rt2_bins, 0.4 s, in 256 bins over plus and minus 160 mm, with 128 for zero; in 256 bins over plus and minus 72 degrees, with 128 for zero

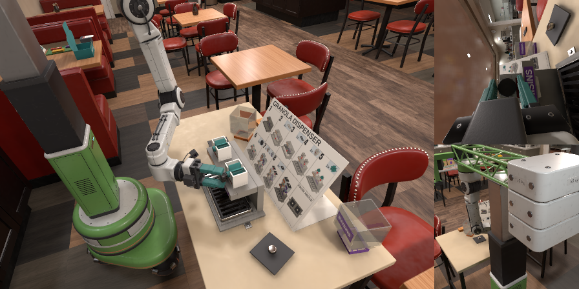R 444 -475 946, 79 -61 6, 0 -10 -99, 45. Base. Camera 310 -1026 1549, 18 75 -63, 95 -31 -9

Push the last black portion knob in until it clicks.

0 99 130 153 128 129 129 132 128 128 128
